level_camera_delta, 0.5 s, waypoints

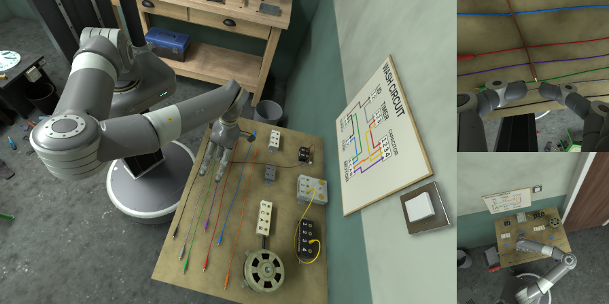R 55 698 441, 0 100 -7, -39 -6 -92, 14, tips 0 -20 158, 30 123 159, 0 18 160, -30 125 157. Base. Camera 760, 9 84 54, 99 -11 0

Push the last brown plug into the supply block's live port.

R514554493490480486500t500500500i500502498m500500500r500500500
